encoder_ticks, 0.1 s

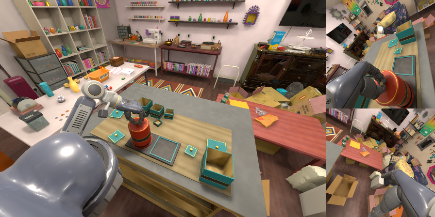R joints 50 97 -39 67 57 -105 17, 560 -403 382, 0 0 -100, 97 -25 -1, 96, tips 15 -12 123, 21 106 124, 4 106 125, -13 107 122, -28 104 102. L joints 99 59 -57 108 94 -94 -37, 357 382 166, 9 -5 -99, -78 62 -10, 3, tips 15 -35 124, 23 -52 125, 6 -56 126, -10 -43 56, -22 -42 51. Torso joints 576. Base. Head 36 40. Camera 102 50 587, 62 45 -64, 58 -81 0
2619,3153,1609,2807,2696,852,2246,96,15,-12,123,21,106,124,4,106,125,-13,107,122,-28,104,102,3176,2721,1399,3282,3120,979,1629,3,15,-35,124,23,-52,125,6,-56,126,-10,-43,56,-22,-42,51,576,0,0,2048,2453,2503

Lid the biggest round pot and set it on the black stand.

2619,3153,1609,2807,2696,852,2246,96,15,-12,123,21,106,124,4,106,125,-13,107,122,-28,104,102,3180,2714,1395,3282,3114,979,1622,0,15,-48,120,22,-45,122,6,-48,122,-10,-43,56,-21,-41,51,576,0,0,2048,2451,2502
